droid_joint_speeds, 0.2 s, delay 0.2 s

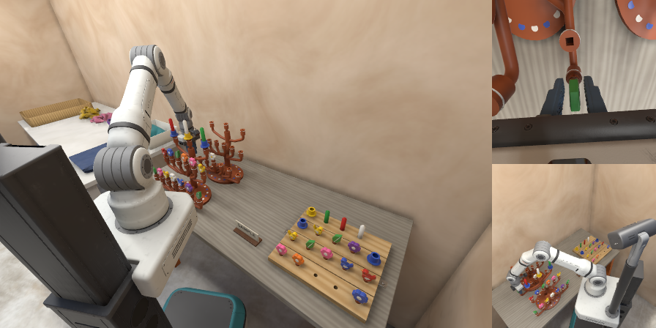R joints -11 52 91 0 36 129, 640 116 93, 0 0 -100, -89 46 0, 26. Torso joints 594. Base. Camera -350 -426 667, 82 20 -53, 19 -98 -8

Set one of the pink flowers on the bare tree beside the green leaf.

[0.00, -0.11, 0.02, 0.00, 0.09, 0.00, 0.76, 0.000, 0.000, 0.000, 0.00]
